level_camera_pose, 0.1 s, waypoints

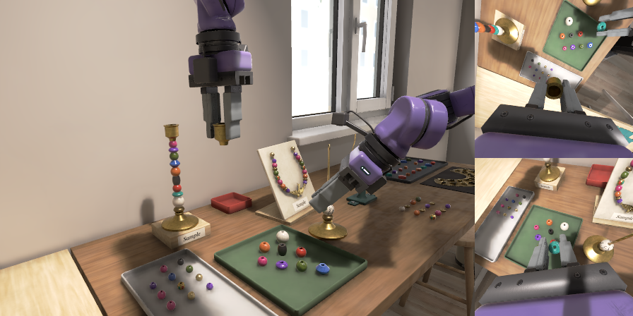R 147 211 548, -66 71 26, 36 -1 93, 25. L -27 64 506, 0 100 0, 82 0 -58, 30. Base. Camera 332, -1 22 98, 100 5 0
R537553387434571526536499593025 L493516377500600500582500442030 B500500500

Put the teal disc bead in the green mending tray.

R536573385433571523532499595021 L493516377500600500581500442000
